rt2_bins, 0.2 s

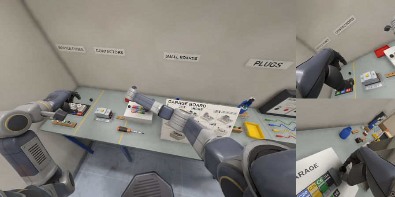R 565 -98 100, 0 -4 -100, 15 -99 4, 9, tips 16 31 124, 15 64 126, 6 45 63, -10 42 56, -22 42 51. L 467 285 346, 38 -6 -92, -91 14 -39, 32, tips 15 -15 125, 15 -78 126, 7 -44 74, -10 -40 66, -22 -39 59. Base. Camera 113 -10 725, 66 -10 -74, -15 -99 0

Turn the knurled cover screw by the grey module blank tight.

0 128 128 128 128 128 184 221 128 127 128 128 130 128 128 128 128 128 128 128 128 128 128 128 128 128 128 128 128 172 128 128 128 128 128 128 128 128 128 128 128 128 128 128 128 128 128 128
